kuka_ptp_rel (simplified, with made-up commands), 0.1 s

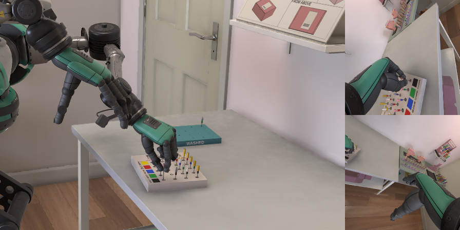R joints 69 130 -32 123 119 -65 9, 370 -418 293, 0 0 -100, 100 0 0, 96, tips 15 -12 123, 21 106 124, 4 106 125, -13 107 122, -28 104 102. L joints 109 19 -103 108 45 -67 67, 527 -74 58, 22 12 -97, -84 53 -12, 0, tips 15 -39 125, 16 -56 126, 6 -44 73, -10 -40 65, -21 -39 58. Torso joints 160. Camera 438 -1421 614, 8 95 -30, 100 -7 4

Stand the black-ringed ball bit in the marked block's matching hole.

L: PTP_REL {A1 -0.36, A2 -0.03, A3 -0.21, A4 -0.10, A5 -0.48, A6 0.14, A7 0.17}
